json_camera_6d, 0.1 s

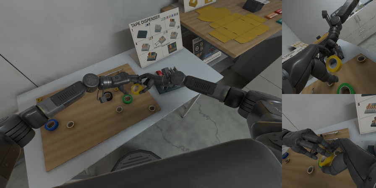R -13 -37 697, -76 59 25, -39 -74 55, 55, tips 15 12 124, 23 81 125, 6 82 125, -10 43 56, -22 42 51. L -42 -35 681, 50 33 80, -77 59 24, 82, tips 15 2 124, 24 -95 125, 7 -95 125, -10 -41 63, -22 -39 56. Base. Head -13 56. Camera 679, 0 -55 -84
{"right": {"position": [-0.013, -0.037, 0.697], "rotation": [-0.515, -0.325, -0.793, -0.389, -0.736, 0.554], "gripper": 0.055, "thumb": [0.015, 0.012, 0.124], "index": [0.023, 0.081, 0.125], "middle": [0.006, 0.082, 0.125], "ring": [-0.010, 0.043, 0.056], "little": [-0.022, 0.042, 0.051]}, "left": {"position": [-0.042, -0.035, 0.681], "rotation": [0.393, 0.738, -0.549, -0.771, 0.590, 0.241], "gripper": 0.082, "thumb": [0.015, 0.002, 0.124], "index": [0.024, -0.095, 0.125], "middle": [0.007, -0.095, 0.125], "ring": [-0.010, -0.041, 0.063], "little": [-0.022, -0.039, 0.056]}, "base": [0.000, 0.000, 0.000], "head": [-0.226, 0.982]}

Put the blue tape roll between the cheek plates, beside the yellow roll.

{"right": {"position": [0.009, -0.056, 0.699], "rotation": [-0.584, -0.258, -0.770, -0.373, -0.757, 0.537], "gripper": 0.040, "thumb": [0.016, 0.028, 0.123], "index": [0.023, 0.073, 0.124], "middle": [0.007, 0.073, 0.124], "ring": [-0.010, 0.043, 0.056], "little": [-0.022, 0.042, 0.051]}, "left": {"position": [-0.084, -0.031, 0.659], "rotation": [0.383, 0.747, -0.544, -0.794, 0.567, 0.219], "gripper": 0.082, "thumb": [0.015, 0.001, 0.124], "index": [0.024, -0.095, 0.125], "middle": [0.006, -0.095, 0.125], "ring": [-0.010, -0.041, 0.065], "little": [-0.021, -0.039, 0.058]}, "base": [0.000, 0.000, 0.000], "head": [-0.225, 0.982]}
